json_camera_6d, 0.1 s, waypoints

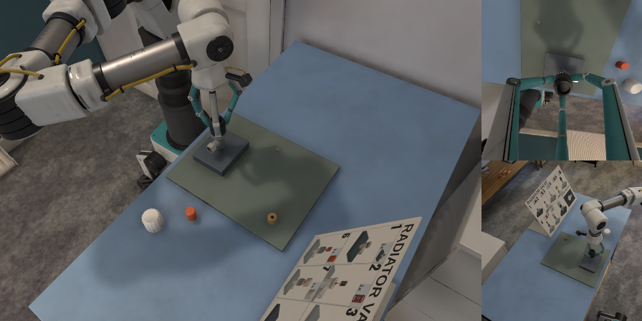R -55 -86 881, 5 59 81, -82 48 -31, 32, tips 0 -20 198, 21 13 199, -19 13 199. Base. Camera 779, -5 -59 -81
{"arm": {"position": [-0.055, -0.086, 0.881], "rotation": [0.568, 0.648, -0.507, -0.822, 0.481, -0.306], "gripper": 0.032, "thumb": [0.000, -0.020, 0.198], "index": [0.021, 0.013, 0.199], "middle": [-0.019, 0.013, 0.199]}, "base": [0.000, 0.000, 0.000]}

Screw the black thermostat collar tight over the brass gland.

{"arm": {"position": [-0.053, -0.084, 0.880], "rotation": [-0.416, 0.746, -0.520, -0.908, -0.310, 0.281], "gripper": 0.017, "thumb": [0.000, 0.003, 0.190], "index": [-0.015, -0.006, 0.183], "middle": [0.017, -0.007, 0.182]}, "base": [0.000, 0.000, 0.000]}
